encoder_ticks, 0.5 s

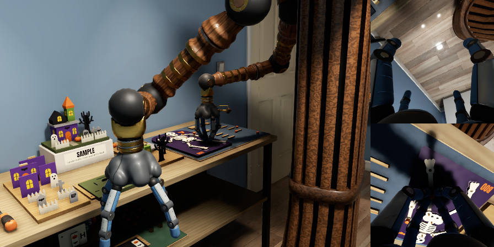R joints 71 59 -116 118 51 -85 1, 498 -261 49, 0 0 -100, 57 82 0, 18, tips 0 -19 179, 19 0 179, 0 19 179, -19 0 179. L joints -2 51 105 127 -50 -102 -35, 217 618 127, 0 0 -100, 0 -100 0, 195, tips 0 110 179, 110 0 179, 0 -110 179, -110 0 179. Torso joints 481. Base. Camera -286 1164 559, 52 -81 -26, -85 -53 -4
2851,2724,734,3390,2628,1083,2063,18,0,-19,179,19,0,179,0,19,179,-19,0,179,2020,2633,3247,3489,1475,888,1647,195,0,110,179,110,0,179,0,-110,179,-110,0,179,481,0,0,2048

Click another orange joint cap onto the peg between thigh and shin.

2853,2727,738,3396,2632,1079,2063,0,0,-11,179,12,0,179,0,10,179,-10,0,179,2020,2633,3247,3489,1475,888,1647,195,0,110,179,110,0,179,0,-110,179,-110,0,179,481,0,0,2048
